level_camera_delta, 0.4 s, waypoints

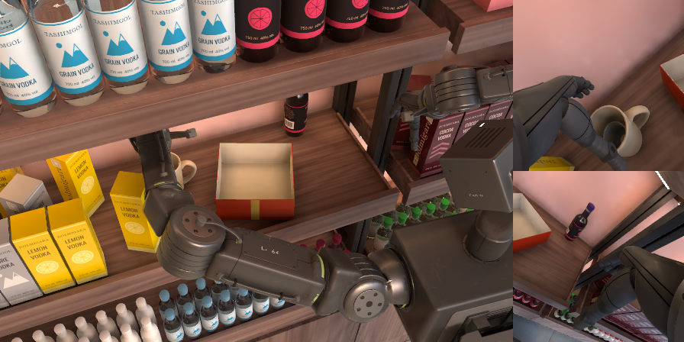R 299 762 784, 0 100 0, -25 0 97, 81, tips 13 -10 103, 18 89 104, 3 90 105, -11 90 102, -24 88 86. L -212 909 859, 8 100 2, 26 0 -97, 81, tips 13 23 96, 17 -100 97, 3 -100 99, -10 -101 96, -23 -90 84. Camera 1034, 0 75 66, 100 0 0

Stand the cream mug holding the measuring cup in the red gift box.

R500500500500500500500 L490518495t500492505i500508504m500507504r500508504l500499499
